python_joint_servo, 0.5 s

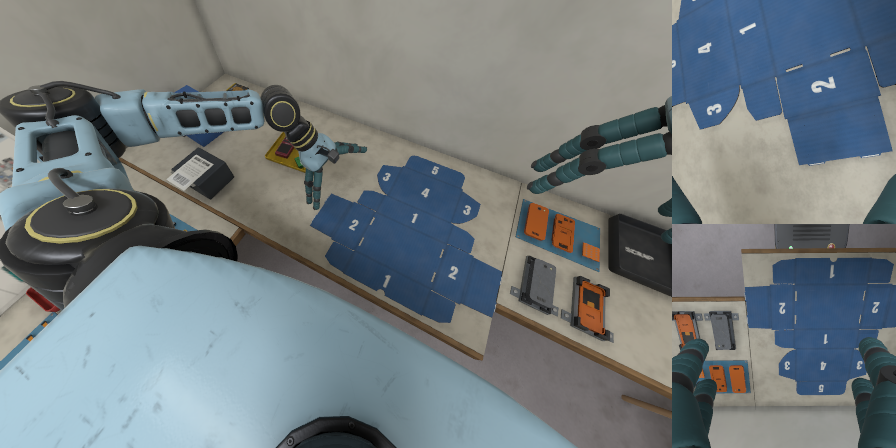R joints 151 44 -121 111 -47 91 146, 376 -166 393, 0 0 -100, 0 100 0, 112, tips 19 -66 131, 19 66 131, -19 66 131, -19 -66 131. L joints 67 76 -81 119 95 -54 19, 437 203 132, 18 -49 -86, -92 22 -32, 112, tips 19 95 113, 19 -93 114, -19 -93 114, -19 93 114. Torso joints 720. Base. Head 29 63. Camera 108 31 600, 40 22 -89, 48 -88 0
right.servo_j([2.631, 0.762, -2.107, 1.944, -0.815, 1.589, 2.553])
right.gripper.move(0.112)
right.move_thumb(0.019, -0.066, 0.131)
right.move_index(0.019, 0.066, 0.131)
right.move_middle(-0.019, 0.066, 0.131)
right.move_ring(-0.019, -0.066, 0.131)
left.servo_j([1.161, 1.322, -1.407, 2.071, 1.658, -0.936, 0.336])
left.gripper.move(0.112)
left.move_thumb(0.019, 0.095, 0.113)
left.move_index(0.019, -0.093, 0.114)
left.move_middle(-0.019, -0.093, 0.114)
left.move_ring(-0.019, 0.093, 0.114)
torso.move(0.720)
base.move(0.000, 0.000, 0.000)
head.move(0.499, 1.098)

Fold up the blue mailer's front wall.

left.servo_j([1.130, 1.366, -1.390, 2.042, 1.919, -1.038, 0.487])
left.move_index(0.019, -0.095, 0.112)
left.move_middle(-0.019, -0.095, 0.112)
left.move_ring(-0.019, 0.095, 0.112)
